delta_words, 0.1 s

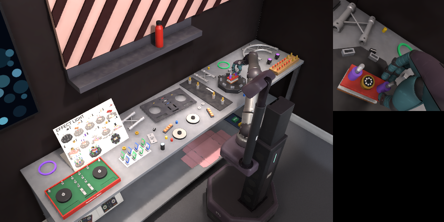R 547 1473 2105, -3 100 1, -53 -3 84, 24, tips 15 26 124, 24 65 125, 6 66 125, -10 42 58, -22 41 52. Base. Camera 1588, -1 67 75, 100 1 0

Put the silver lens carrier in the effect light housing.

R up 42 open 4t500499500i500504500m500503500r500499505l500500503 B500500500
